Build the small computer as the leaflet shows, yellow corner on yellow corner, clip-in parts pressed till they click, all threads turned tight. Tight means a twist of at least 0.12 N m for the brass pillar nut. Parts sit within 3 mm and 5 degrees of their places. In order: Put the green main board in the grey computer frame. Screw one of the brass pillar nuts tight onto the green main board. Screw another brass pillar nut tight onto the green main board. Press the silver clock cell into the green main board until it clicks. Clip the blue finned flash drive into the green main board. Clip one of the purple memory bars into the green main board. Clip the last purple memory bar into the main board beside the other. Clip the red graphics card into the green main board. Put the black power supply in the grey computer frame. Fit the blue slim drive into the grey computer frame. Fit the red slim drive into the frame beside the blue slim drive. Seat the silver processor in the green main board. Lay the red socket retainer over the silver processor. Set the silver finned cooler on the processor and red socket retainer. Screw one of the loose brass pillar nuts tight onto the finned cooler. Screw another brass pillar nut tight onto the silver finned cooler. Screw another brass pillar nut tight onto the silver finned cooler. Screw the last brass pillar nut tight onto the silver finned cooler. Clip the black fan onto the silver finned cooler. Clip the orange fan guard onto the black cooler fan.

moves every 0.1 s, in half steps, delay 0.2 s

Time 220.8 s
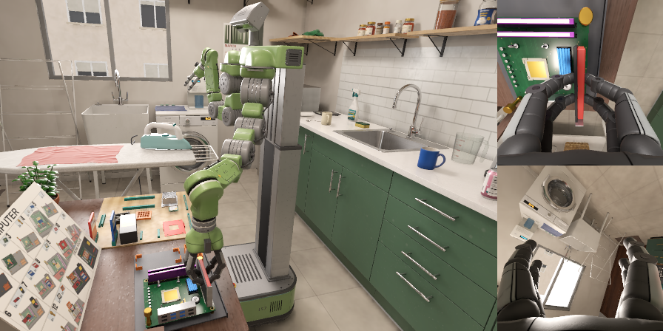C520 R419537739456562565445539426126t518426647i518574647m482574647r482426647e461570677 L474636410500600500595500532007t519510646i518487645m482488646r482511645e493574485

Lt500491496i500514495m500514495r500487495
L501496503t500501500i500500501m500500501r500500501
Lt500501500i500499500m500499500r500501500
Lt500501499i500499499m500499499r500501499
Lt500501499i500499499m500499499r500501499
Lt500506500i500495500m500495500r500505500
Lt500513501i500488500m500488500r500513500
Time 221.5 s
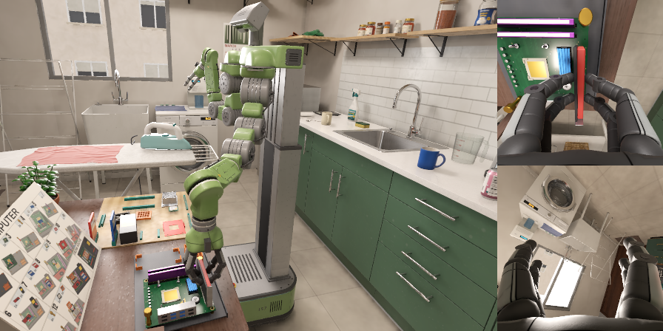C520 R419537739456562565444539426126t518426647i518574647m482574647r482426647e461570677 L474636410500600500595500532013t519513645i518484646m482485646r482514646e493574485

Lt500517501i500483500m500483500r500517500
Lt500518500i500481500m500482500r500519500
Lt500516500i500484500m500484500r500517500
Lt500510500i500491500m500490500
hold
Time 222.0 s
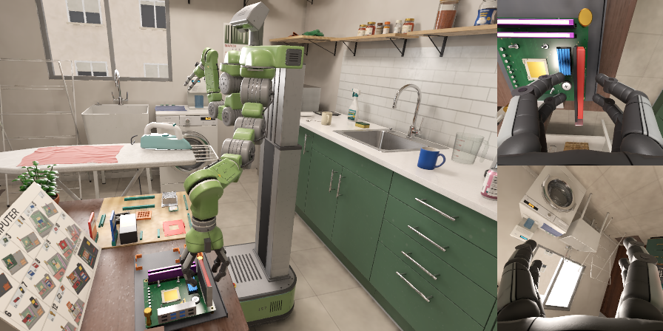C520 R419537740456562565445539426126t518426647i518574647m482574647r482426647e461570677 L474636410500600500595500532056t519535646i518464646m482465647r482534646e493574485

hold
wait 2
L502494501
L502482501
L500468504
L491452515e495496506
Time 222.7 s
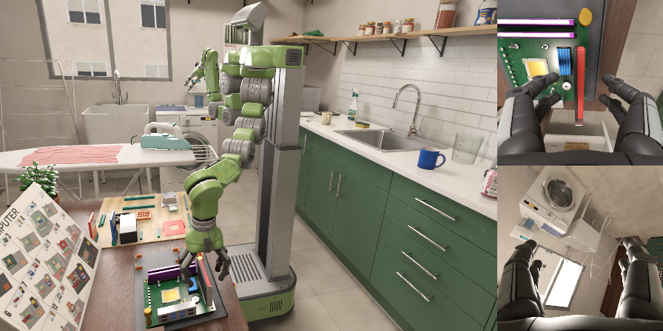C520 R419537740456562565444539426126t518426647i518574647m482574647r482426647e461570677 L474635410500600500595500532064t519540646i518460646m482460646r482540646e493574485

L476444528e488496516
L456446548e481504526
L438458566
L426470578
L423474581
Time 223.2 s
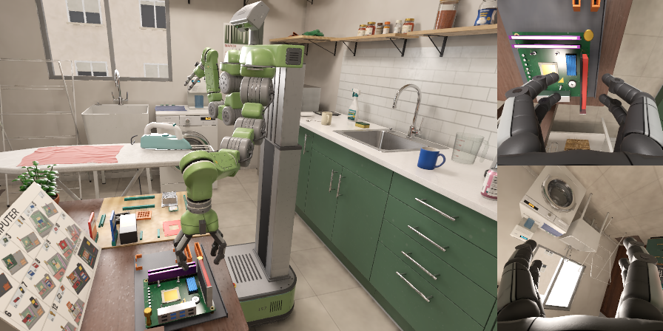C520 R419536739456562565444539426126t518426647i518574647m482574647r482426647e461570677 L468623417500600499595500532064t519540646i518460646m482460646r482540646e490574491

L423480581502498501500
L425484580
L425488580
L423490581
L422492583
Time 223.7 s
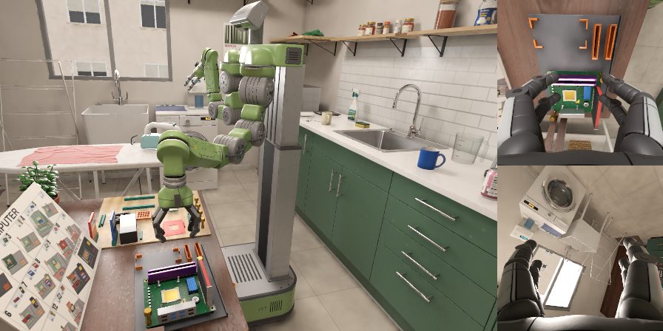C520 R419537740456562565444539426126t518426647i518574647m482574647r482426647e461570677 L450618435500600499594501533064t519540646i518460646m482460646r482540646e484575502

L423494581503498499500
L423496581
L425498580
L425498580e474498532
L425498580e469500528
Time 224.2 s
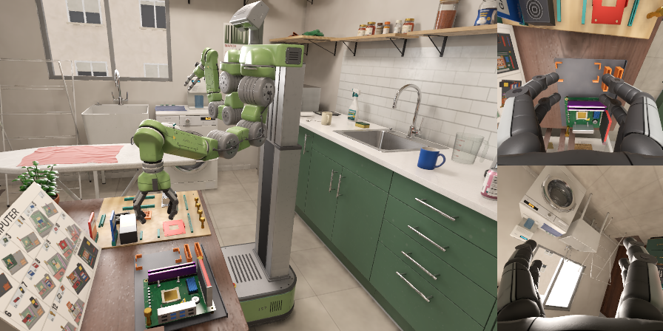C520 R419537740456562565444539426126t518426647i518574647m482574647r482426647e461570677 L428616458501600499594500534064t519540646i518460646m482460646r482540646e476573515

L423498579
L423500579
L423500579501498503500
L426500578
L433506573
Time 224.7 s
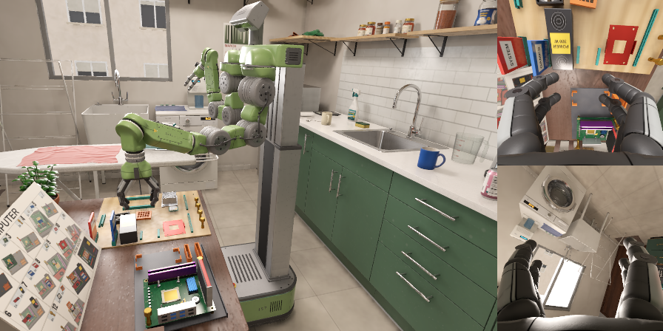C520 R419537740456562565444539426126t518426647i518574647m482574647r482426647e461570677 L409616477501600500594499534064t519540646i518460646m482460646r482540646e469572521

L442514563502500501500
L461528541
L482536520
L495526506
L502508501
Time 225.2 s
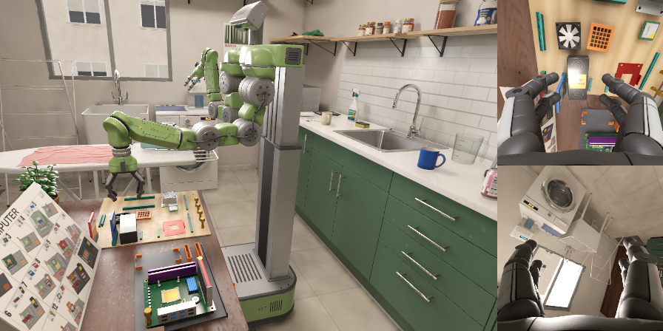C520 R419537740456562565445539426126t518426647i518574647m482574647r482426647e461570677 L393621494501600500594499535064t519540646i518460646m482460646r482540646e461572527

hold
hold
hold
hold
L501500498
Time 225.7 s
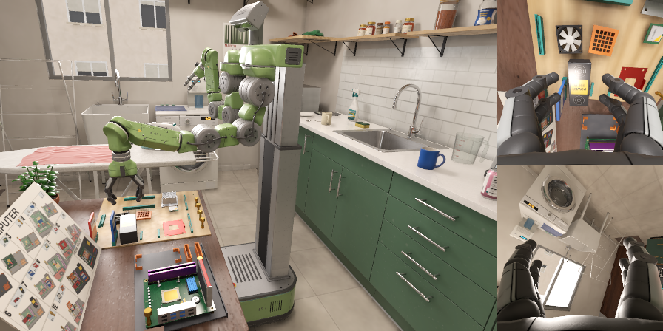C520 R419537740456562565444539426126t518426647i518574647m482574647r482426647e461570677 L392623495500600500594500535064t519540646i518460646m482460646r482540646e461573527

L504500497
L504500497
hold
hold
L503522499
L503544499
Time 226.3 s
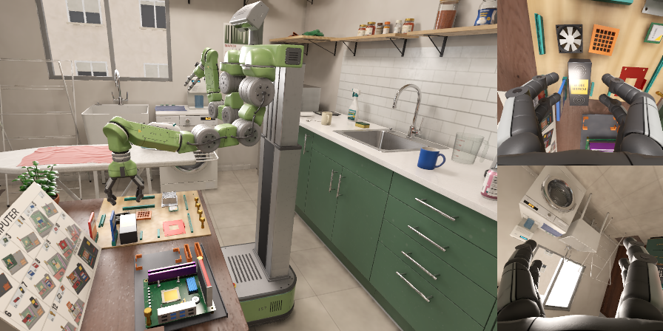C520 R419537740456562565445539426126t518426647i518574647m482574647r482426647e461570677 L392623494500600500594500534064t519540646i518460646m482460646r482540646e461573527

L503558499
L501558498
L503558499
L503552499
L503540499
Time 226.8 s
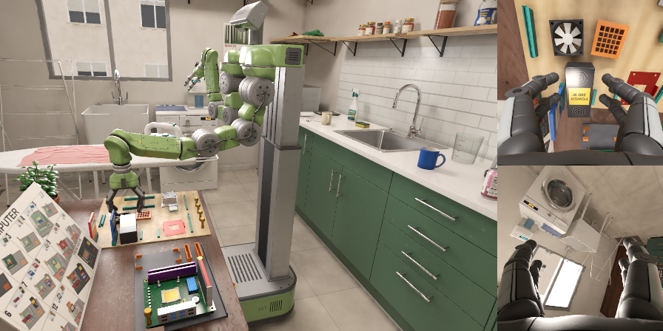C520 R419537740456562565445539426126t518426647i518574647m482574647r482426647e461570677 L392635494501600500594499535064t519540646i518460646m482460646r482540646e461577527

L500528500
L500514500
L502504501
hold
hold
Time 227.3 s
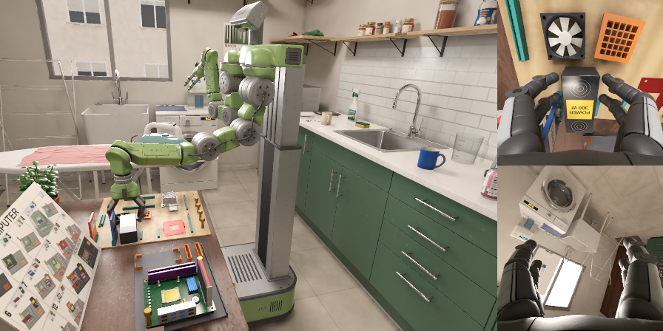C520 R419537740456562565445539426126t518426647i518574647m482574647r482426647e461570677 L392644494500600500594500535064t519540646i518460646m482460646r482540646e462581527

Lt500497500i500503500m500503500r500497500
Lt500491500i500508500m500508500r500491500
Lt500496500i500505500m500506500r500494500
Lt500485497i500522496m500523496r500478496
Lt500499500i500502500m500502500r500499500
Lt500484497i500522495m500522495r500479495
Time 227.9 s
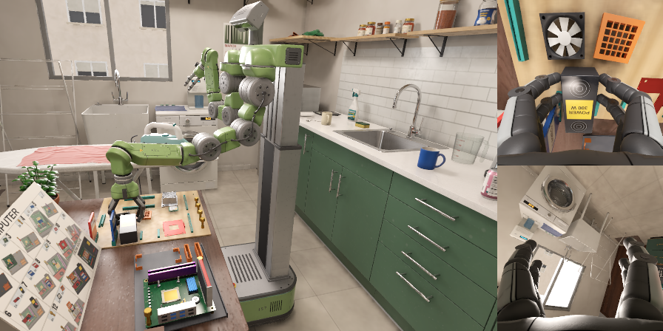C520 R419537740456562565445539426126t518426647i518574647m482574647r482426647e461570677 L392644494500600500594500535054t519535647i518465646m482465647r482535646e462581527

Lt500471490i500539485m500539484r500461485
Lt500463485i500550476m500550475r500450476
hold
hold
Li500550476
hold
L501496498
Le500508500
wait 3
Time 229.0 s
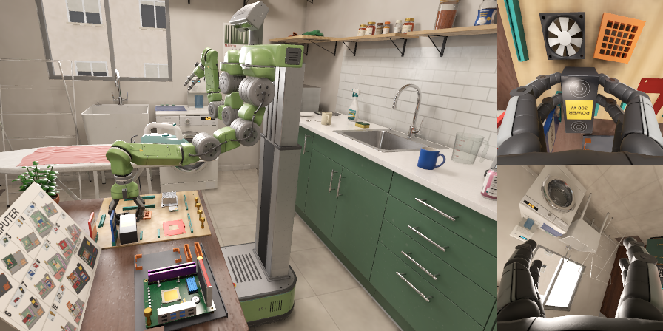C520 R419537740456562565445539426126t518426647i518574647m482574647r482426647e461570677 L392644494500600500594500534049t519531646i518467646m482467646r482532646e462582527

L503482499
L506466501
L527454504499510502500
L554450507500524500500
L585456507498540499500e563520521
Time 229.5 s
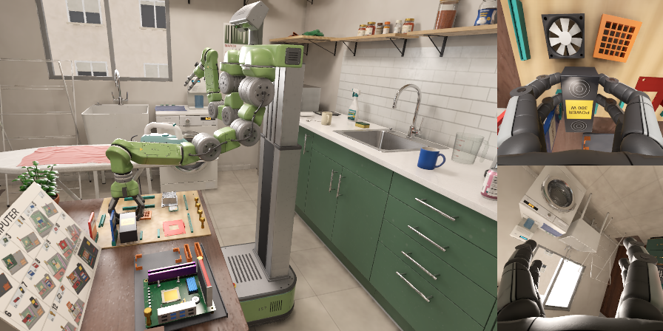C520 R419537740456562565445539426126t518426647i518574647m482574647r482426647e461570677 L393640494500600501594500534049t519531646i518467646m482467646r482532646e464581528

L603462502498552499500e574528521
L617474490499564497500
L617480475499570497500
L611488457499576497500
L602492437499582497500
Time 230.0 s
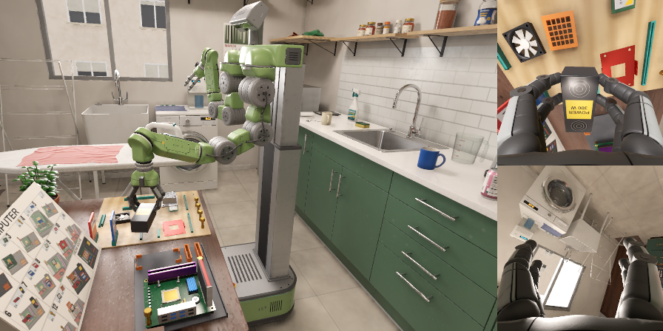C520 R419537740456562565444539426126t518426647i518574647m482574647r482426647e461570677 L416631494499600500600501491049t519531646i518466646m482467646r482532646e483587533

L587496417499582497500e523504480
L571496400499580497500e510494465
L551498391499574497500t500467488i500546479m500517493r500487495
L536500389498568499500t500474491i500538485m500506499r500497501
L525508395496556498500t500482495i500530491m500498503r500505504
